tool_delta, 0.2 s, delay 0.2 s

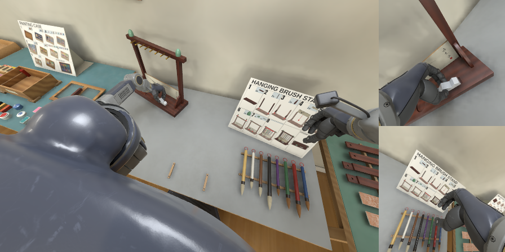R 359 334 184, -1 100 0, 55 1 83, 28, tips 15 25 125, 24 68 126, 6 68 126, -10 40 66, -22 39 60. L -187 603 593, 0 100 1, -62 0 -79, 16, tips 15 -30 124, 24 -61 125, 6 -61 125, -10 -43 56, -22 -42 51. Base. Head 34 57. Camera 674, 0 84 54, 100 0 0

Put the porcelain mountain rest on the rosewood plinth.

R500500500t500500500i500500500m500500500r500500500l500500500 L499496509500500500485t501490498i498505498m499505498r500500500l501501501 B500500500
